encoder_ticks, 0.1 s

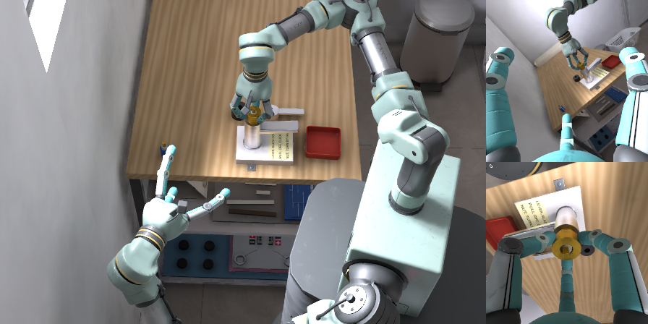R joints 112 61 -108 116 -114 105 -133, 428 -317 153, 1 -1 -100, 89 -45 1, 33, tips 0 -26 146, 21 12 146, -21 12 146. L joints 51 25 -17 104 -92 91 -152, 461 41 335, -11 -99 -7, -99 11 -2, 142, tips 0 82 147, 71 -41 147, -71 -41 147. Torso joints 308. Base. Camera 126 766 1535, 17 -55 -82, -95 -31 1
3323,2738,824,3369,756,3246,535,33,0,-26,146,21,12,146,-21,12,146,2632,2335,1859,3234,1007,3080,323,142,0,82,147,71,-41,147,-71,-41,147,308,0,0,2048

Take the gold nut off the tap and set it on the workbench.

3344,2736,800,3371,768,3232,281,19,0,-10,140,3,1,137,-1,0,136,2632,2335,1859,3234,1007,3080,324,142,0,82,147,71,-41,147,-71,-41,147,308,0,0,2048
